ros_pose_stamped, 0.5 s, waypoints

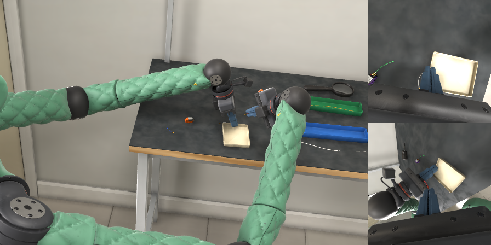R 925 -123 980, 2 75 -66, -2 -66 -75, 1. L 955 -32 869, 28 -23 -93, -64 -77 0, 0. Camera -265 -1127 2112, 53 59 -61, 77 -63 7
right_pose: {position: {x: 0.9250, y: -0.1230, z: 0.9797}, orientation: {x: -0.910, y: 0.010, z: -0.004, w: 0.414}}
right_gripper: {position: 0.0011}
left_pose: {position: {x: 0.9546, y: -0.0320, z: 0.8685}, orientation: {x: 0.923, y: -0.337, z: 0.174, w: 0.062}}
left_gripper: {position: 0.0005}

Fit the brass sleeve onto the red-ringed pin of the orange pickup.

right_pose: {position: {x: 0.9250, y: -0.1231, z: 0.9798}, orientation: {x: -0.910, y: 0.010, z: -0.004, w: 0.414}}
right_gripper: {position: 0.0000}
left_pose: {position: {x: 0.9533, y: -0.0333, z: 0.8684}, orientation: {x: 0.923, y: -0.337, z: 0.174, w: 0.062}}
left_gripper: {position: 0.0185}
